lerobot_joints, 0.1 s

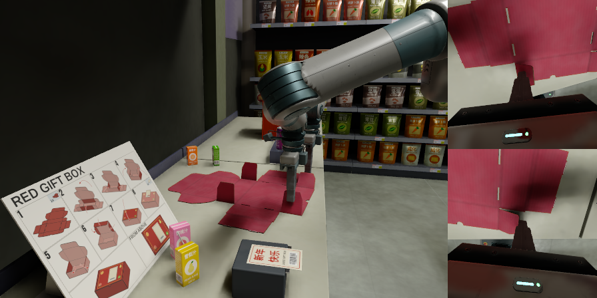R joints 69 38 -109 112 -119 68 -98, 472 -183 40, 0 0 -100, 0 -100 0, 0. L joints 68 33 -106 111 61 -69 86, 473 115 52, 0 -6 -100, 0 -100 6, 0. Torso joints 883. Base. Camera 258 1132 499, 39 -88 -27, -91 -40 -1
{"right_j1.pos": 68.9, "right_j2.pos": 38.4, "right_j3.pos": -108.8, "right_j4.pos": 112.0, "right_j5.pos": -119.5, "right_j6.pos": 68.3, "right_j7.pos": -97.8, "right_grip.pos": 0, "left_j1.pos": 67.9, "left_j2.pos": 32.8, "left_j3.pos": -105.6, "left_j4.pos": 111.4, "left_j5.pos": 61.3, "left_j6.pos": -69.1, "left_j7.pos": 85.8, "left_grip.pos": 0, "t1.pos": 883.0, "forward.pos": 0.0, "left.pos": 0.0, "turn_left.pos": 0.0}

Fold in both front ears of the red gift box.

{"right_j1.pos": 70.3, "right_j2.pos": 36.6, "right_j3.pos": -107.7, "right_j4.pos": 113.6, "right_j5.pos": -117.9, "right_j6.pos": 70.8, "right_j7.pos": -95.5, "right_grip.pos": 0, "left_j1.pos": 63.4, "left_j2.pos": 32.8, "left_j3.pos": -104.5, "left_j4.pos": 107.6, "left_j5.pos": 59.3, "left_j6.pos": -61.5, "left_j7.pos": 82.8, "left_grip.pos": 0, "t1.pos": 883.1, "forward.pos": 0.0, "left.pos": 0.0, "turn_left.pos": 0.0}
